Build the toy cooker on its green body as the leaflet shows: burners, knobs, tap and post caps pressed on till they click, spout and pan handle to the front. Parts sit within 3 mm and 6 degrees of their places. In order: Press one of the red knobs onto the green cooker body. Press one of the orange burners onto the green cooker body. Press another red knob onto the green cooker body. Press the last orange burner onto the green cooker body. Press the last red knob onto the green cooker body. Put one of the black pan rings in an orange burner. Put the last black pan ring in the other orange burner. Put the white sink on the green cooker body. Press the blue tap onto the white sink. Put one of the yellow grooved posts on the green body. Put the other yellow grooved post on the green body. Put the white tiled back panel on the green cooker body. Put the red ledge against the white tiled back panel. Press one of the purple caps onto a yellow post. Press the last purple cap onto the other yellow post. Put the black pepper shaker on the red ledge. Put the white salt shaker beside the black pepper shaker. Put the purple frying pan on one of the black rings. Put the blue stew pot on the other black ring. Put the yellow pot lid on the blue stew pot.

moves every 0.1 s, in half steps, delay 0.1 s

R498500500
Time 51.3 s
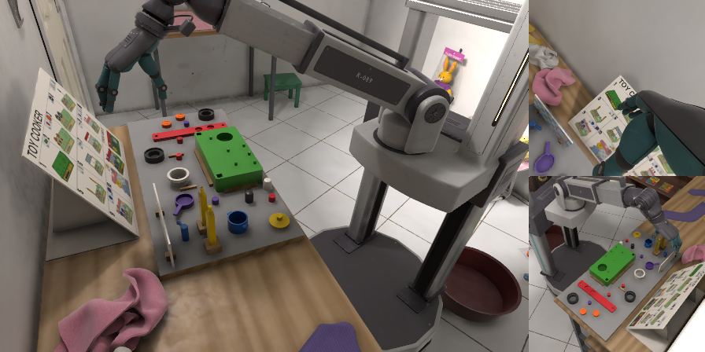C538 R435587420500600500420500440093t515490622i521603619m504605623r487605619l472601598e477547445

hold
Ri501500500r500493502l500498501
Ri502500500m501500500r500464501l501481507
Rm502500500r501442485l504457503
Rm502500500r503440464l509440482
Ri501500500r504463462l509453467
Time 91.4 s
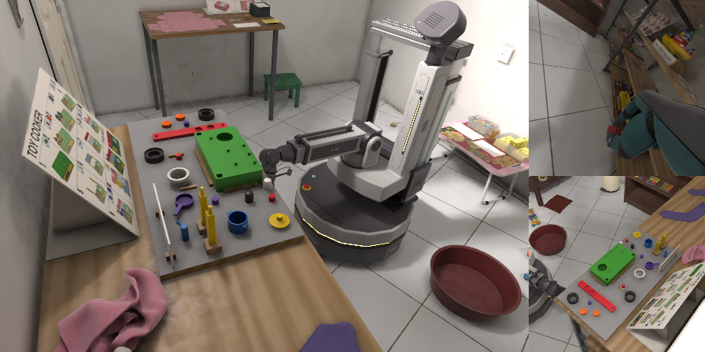C538 R511757520500600500490500400000t516536621i516562622m507532570r492529564l483531557e532710561

R498462500e500460500
R498458500e500456500
R498454500e500454502
R500460500e500460502
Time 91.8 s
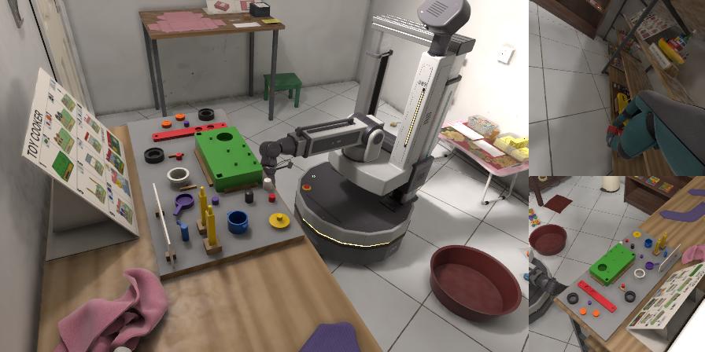C538 R511746520500600500490500400000t516536621i516562622m507532570r492529564l483531557e532698561

R500462500e500462502
R500464500e500464502
R498466500e500466500
R498468500e500466500
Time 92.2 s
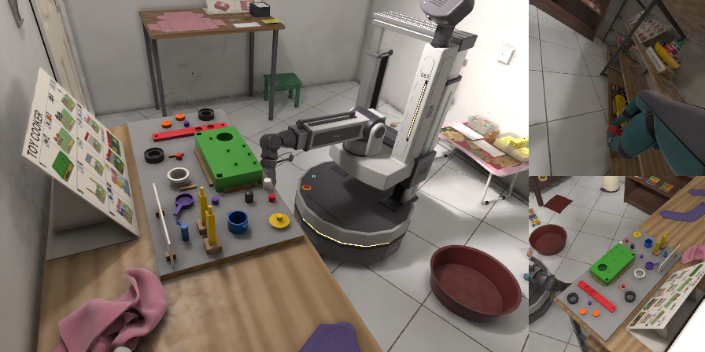C538 R511740520500600500490500400000t516536621i516562622m507532570r492529564l483531557e532692561

R500460500e500460502
R500462500e500462502
R500466500e500466502
R498468500e500466502
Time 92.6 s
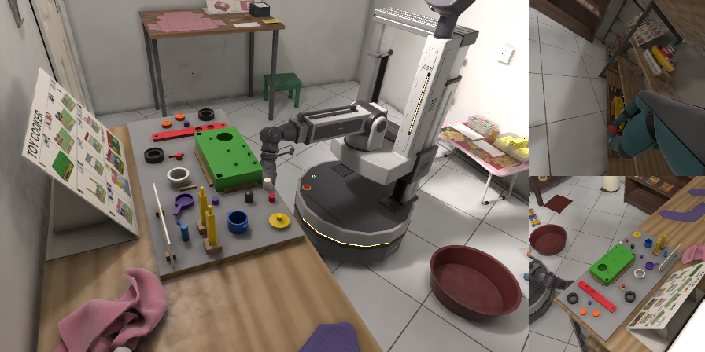C538 R511732520500600500490500400000t516536621i516562622m507532570r492529564l483531557e532685561

R498460500e500460500
R498464500e500464500
R500470500t501516493i502489497e500468502
R500462500e500462502
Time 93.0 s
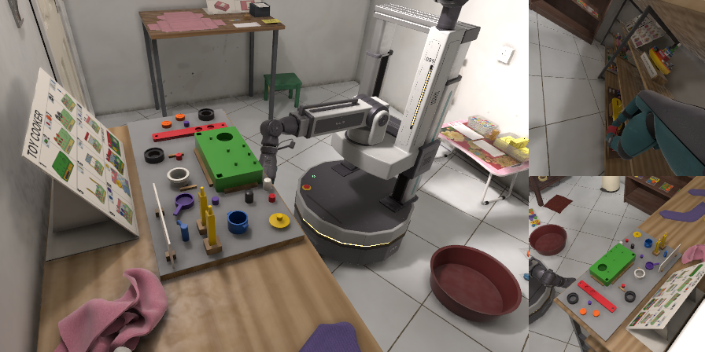C538 R511724520500600500490500400000t516536621i516562622m507532570r492529564l483531557e532677561

R498460500e500460502
R498466500e500466500
R498470500e500468502
R500466500e500464502
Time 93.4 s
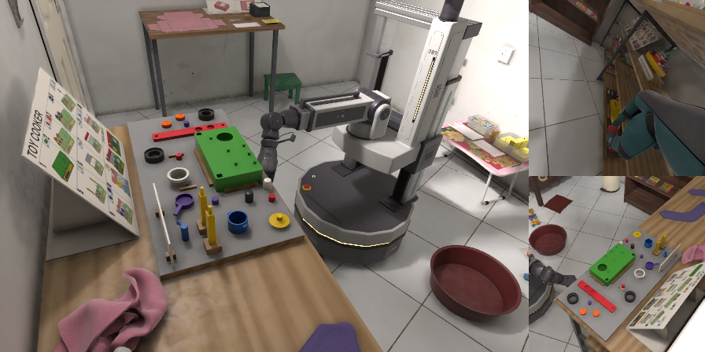C538 R511717520500600500490500400000t516536621i516563622m507532570r492529564l483531557e532670561

R500458500e500458502
R500458500e500458500
R498458500e500458500
R498460500e500460500
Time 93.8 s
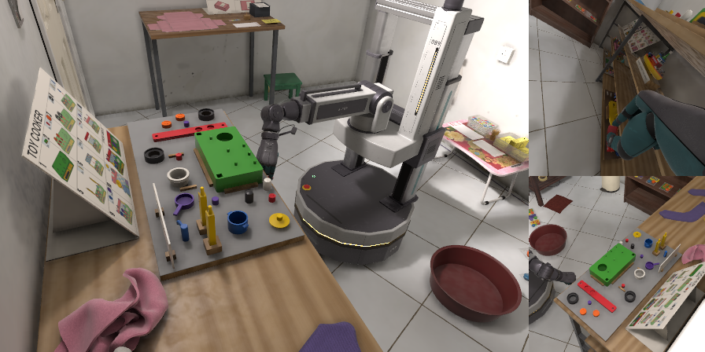C538 R511708520500600500490500400000t516536621i516563622m507532570r492529564l483531557e532661561

R498464500e500464502
R500468500e500468502
R500468500e500468502
R498468500e500466500
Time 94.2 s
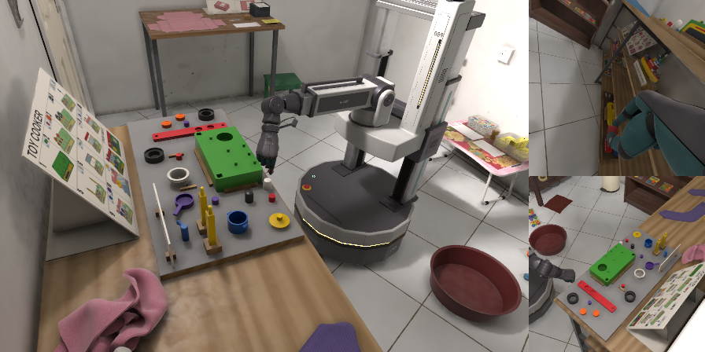C538 R511701520500600500490500400000t516536621i516563622m507532570r492529564l483531557e532654561

R498462500e498462500
R498464500e500462500
R500460500e500460502
R498460500e500460502
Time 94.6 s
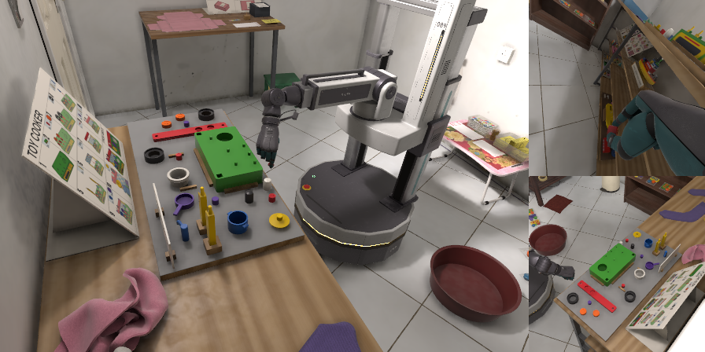C538 R511693520500600500490500400000t516536621i516563622m507532570r492529564l483531557e532646561

R498464500e500464502
R498468500e500466502
R500464500t503516494e500462502
R500464500e500462502
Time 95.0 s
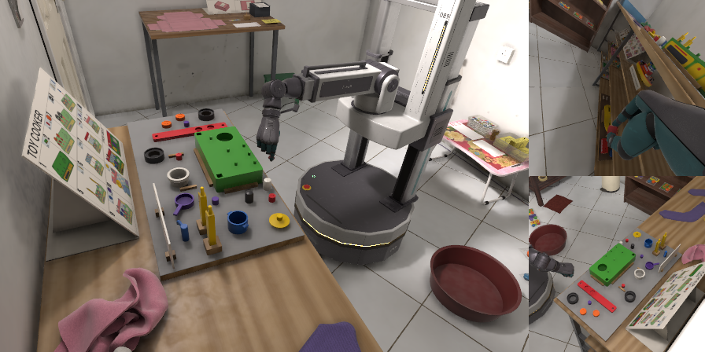C538 R511685520500600500490500400000t516536621i516563622m507532570r492529564l483531557e532638561

R498468500e500466500
R498474500e500472502
R498482500
R498488500e500488500
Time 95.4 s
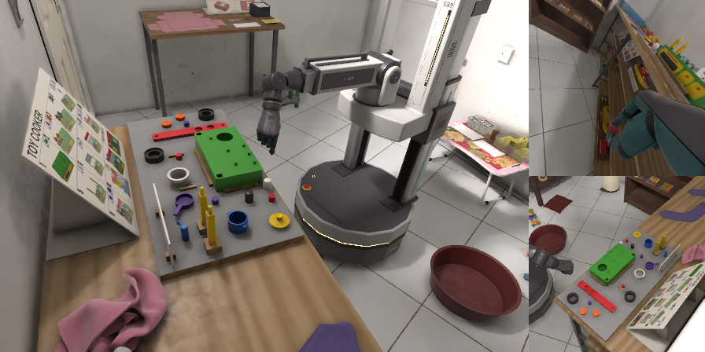C538 R511679520500600500490500400000t516536621i516563622m507532570r492529564l483531557e532631561

hold
hold
hold
hold
hold
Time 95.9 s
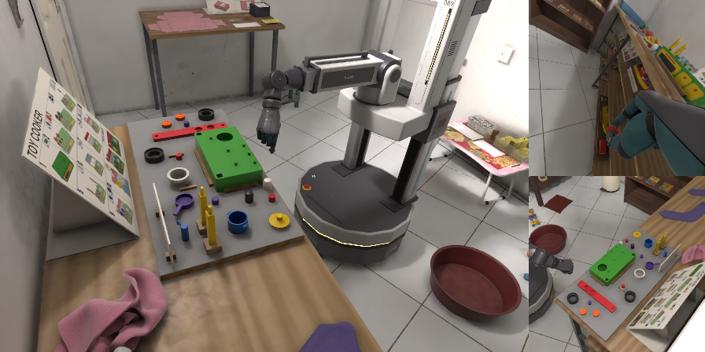C538 R511678520500600500490500400000t516536621i516563622m507532570r492529564l483531557e532630561

R500496500
R500486500e500486502
R498476500e500476502
R498468500e498468500
R498460500e500460502
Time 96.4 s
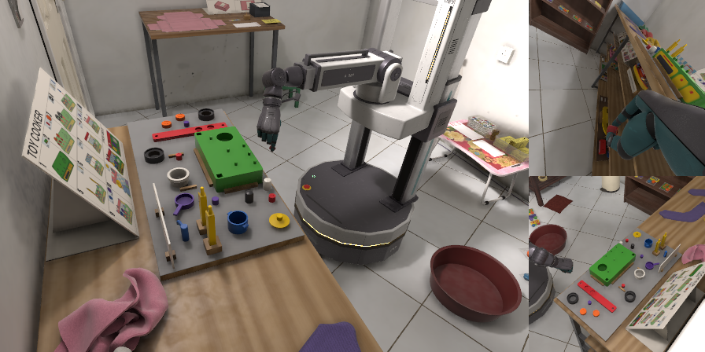C538 R511674520500600500490500400000t516536621i516563622m507532570r492529564l483531557e532625561

R498452500e500454500
R498458500e500458500
R500460500e500460502
R500460500e500460502
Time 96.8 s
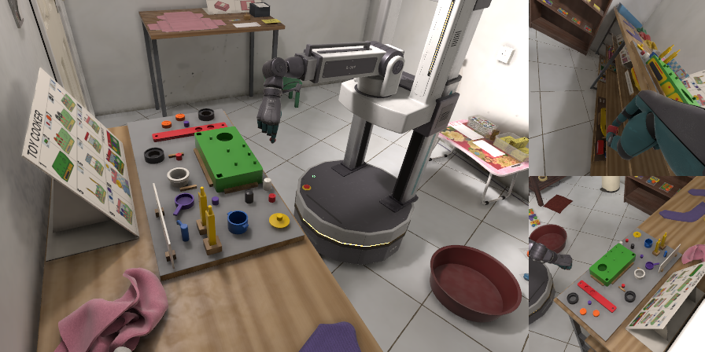C538 R511666520500600500490500400000t516536621i516563622m507532570r492529564l483531557e532618561

R498460500e500460502
R498464500e498464500
R498464500e500462502
R498458500e500458502
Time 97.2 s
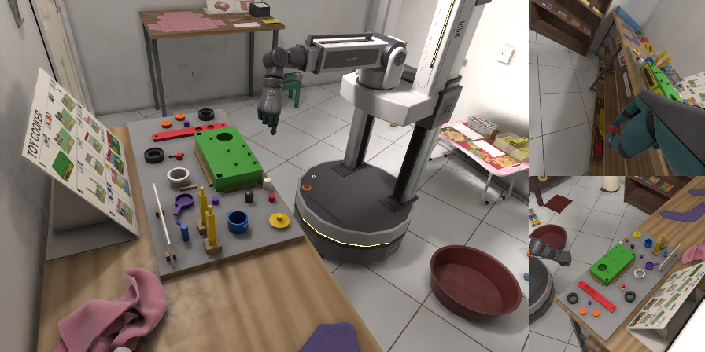C538 R511658520500600500490500400000t516536621i516563622m507532570r492529564l483531557e532610561

R498462500e500462502
R498468500e500466500
R498462500e502460500
R498456500e500456502
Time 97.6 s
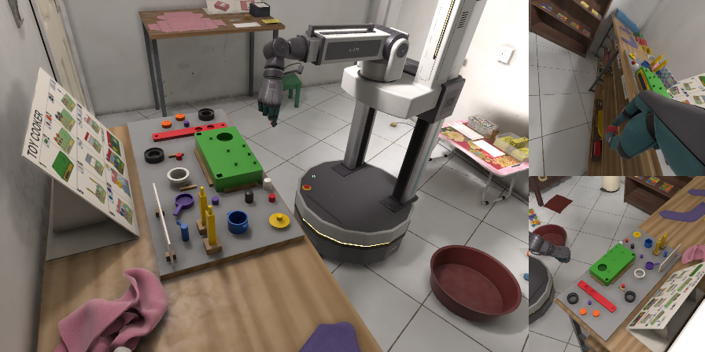C538 R511650520500600500490500400000t517536621i516563622m507532570r492529564l483531557e532602561

R500460500e500460502
R500460500e500460502
R498460500e500460502
R498464500e498464502
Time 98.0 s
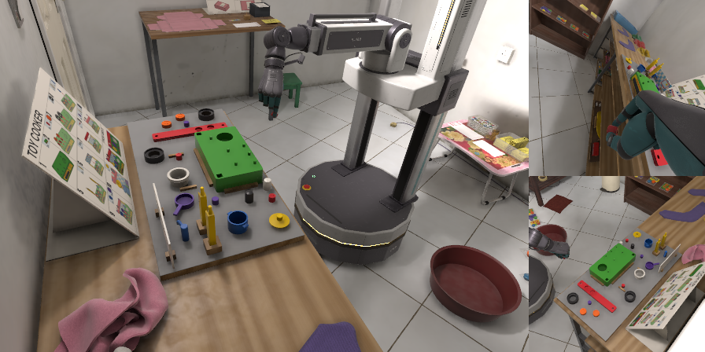C538 R511641520500600500490500400000t517536621i516563622m507532570r492529564l483531557e532593561

R498464500e500462502
R498460500e500458502
R498454500e500454502
R498460500e500460502
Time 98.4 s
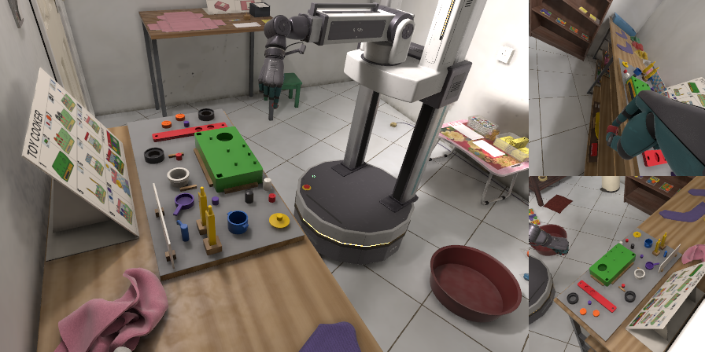C538 R511633520500600500490500400000t517536621i516563622m507532570r492529564l483531557e532585561

R498462500e498462502
R498462500e500460500
R498456500e500456502
R498460500e500460502
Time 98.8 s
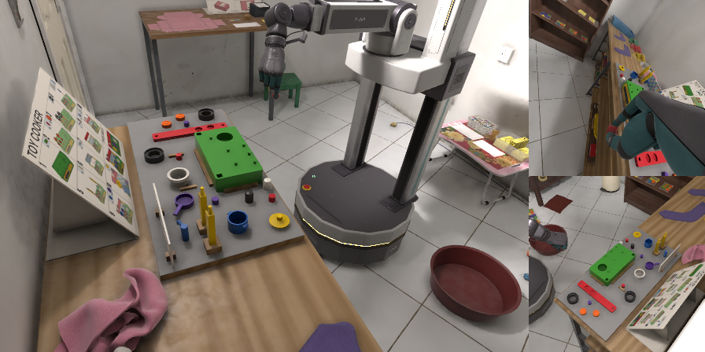C538 R511624520500600500490500400000t517536621i516563622m507532570r492529564l483531557e532576561

R498464500e500464502
R498468500e502466502
R498472500e500470502
R498480500e502476502
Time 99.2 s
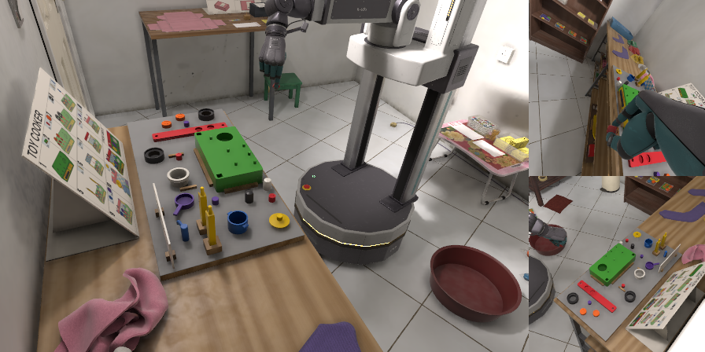C538 R511616520500600500490500400000t517536621i516563622m507532570r492529564l483531557e532568561

R498490500
hold
hold
hold
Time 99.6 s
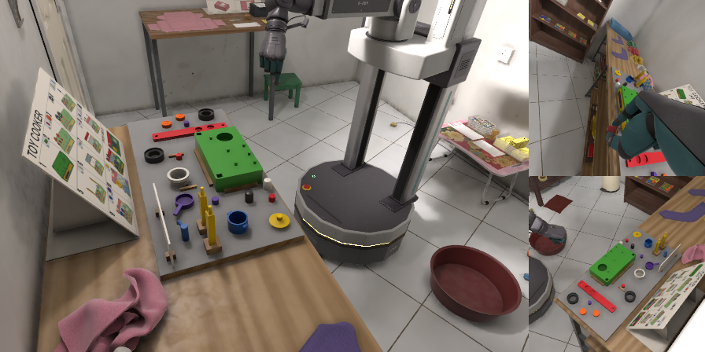C538 R511614520500600500490500400000t517536621i516563622m507532570r492529564l483531557e532565561

hold
B501501500
B506504500
B515511500
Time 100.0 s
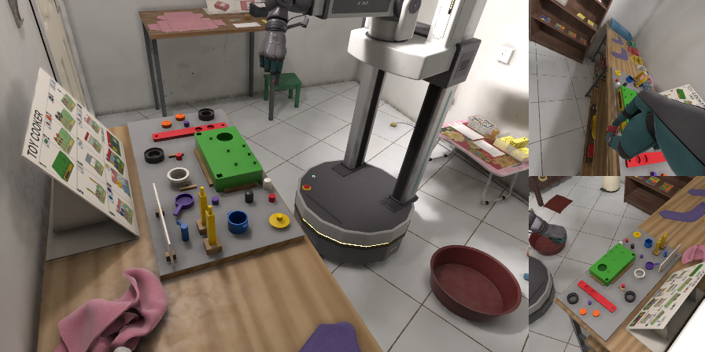C538 R511614520500600500490500400000t517536621i516563622m507532570r492529564l483531557e532565560

B525519500
R498502494 B535525500
B542530500
B548535500
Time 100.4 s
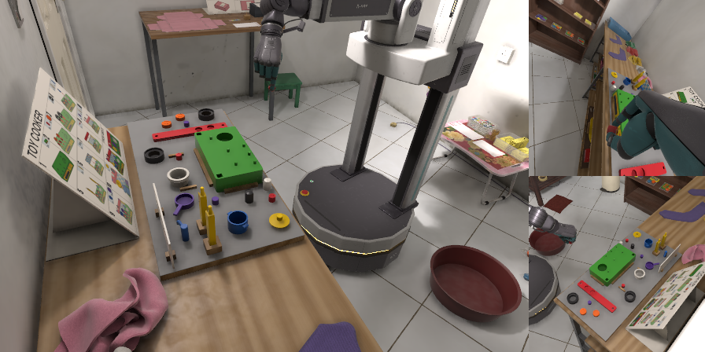C538 R507614506500600500490500400000t517536621i516563622m507532570r492529564l483531557e528566549

Rt502517493i501490498 B552538500
B553539500
B552538500
B549535500
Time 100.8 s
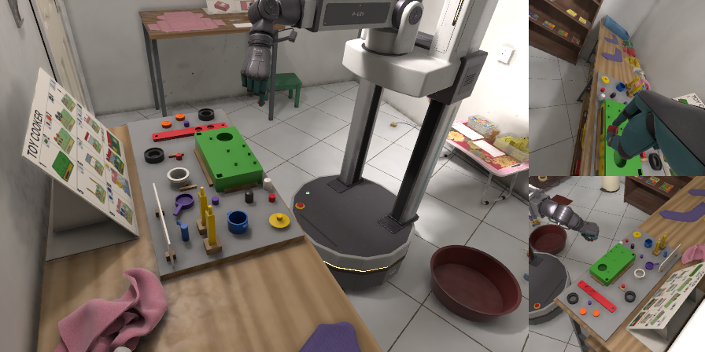C538 R499614480500600500490500400000t517537621i516563622m507532570r492529564l483531557e520565524

B544531500
B537527500
B527520500
B517513500
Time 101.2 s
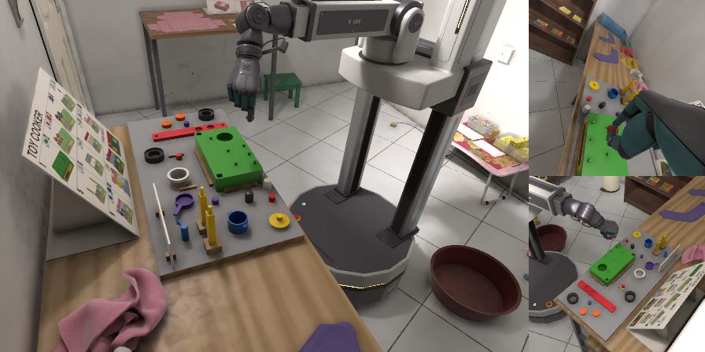C538 R492614459500600501490501400000t517537621i516563622m507532570r492529564l483531557e513565502

hold
hold
hold
hold
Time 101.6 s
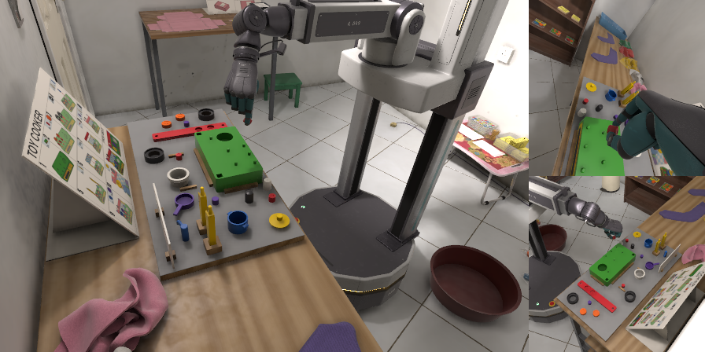C538 R492614456500600500490500400000t517537621i516563622m507532570r492529564l483531557e512565497

hold
hold
hold
R482486510502516508500
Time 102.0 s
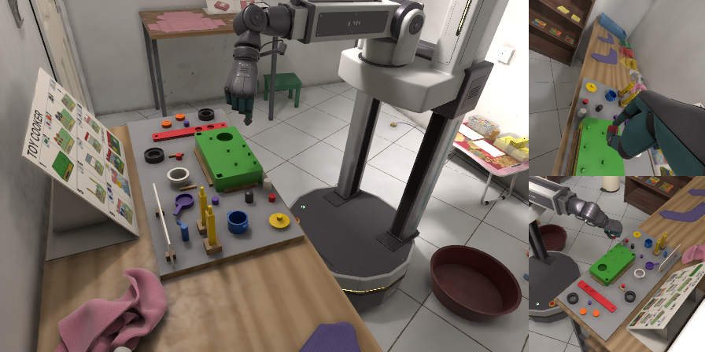C538 R492614456500600500490500400000t517537621i516563622m507532570r492529564l483531557e512565497

R460478520504536518500t501516493i502488497
R430494527510558528500
R406520531516574536500
R408538541524582538500
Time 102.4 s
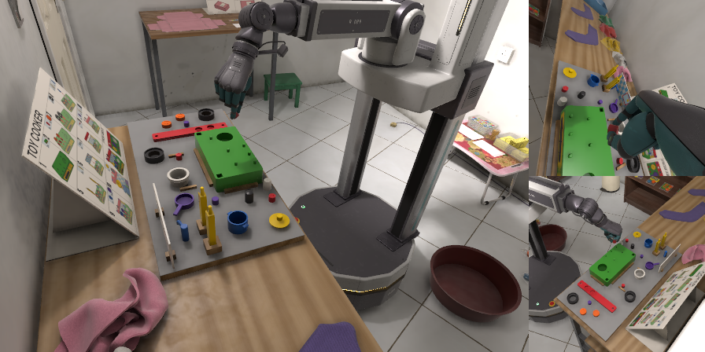C538 R481612461487599507460501408000t516538621i516565623m507532570r492529564l483531557e515563498

R419544551530584538500t501513494i501485496
R419548549536584534500
R410554543540584530500
R400564541544584524500
